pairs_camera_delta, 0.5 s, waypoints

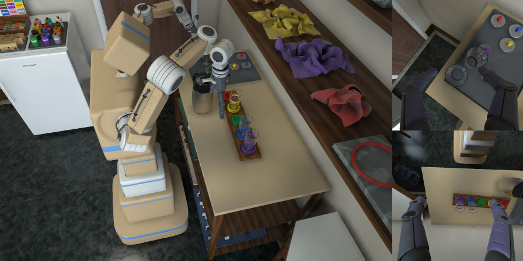R 82 -113 1098, -2 64 77, -22 -75 62, 126, tips 0 -74 146, 0 74 147. L 1 -613 1813, 32 24 92, 76 51 -40, 83, tips 0 50 146, 0 -49 146. Base. Camera 1205, 2 -64 -77

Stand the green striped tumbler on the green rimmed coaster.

R: position x=-1 y=-1 z=+0 rotation rx=+0.1 ry=+0.1 rz=-0.1 | L: position x=-2 y=+0 z=+0 rotation rx=+0.2 ry=+0.0 rz=+0.0 grip=+1 thumb thumb_x=+0 thumb_y=+1 thumb_z=+0 index index_x=+0 index_y=+0 index_z=+0 | base forward=+6 left=-7 turn_left=+1.6
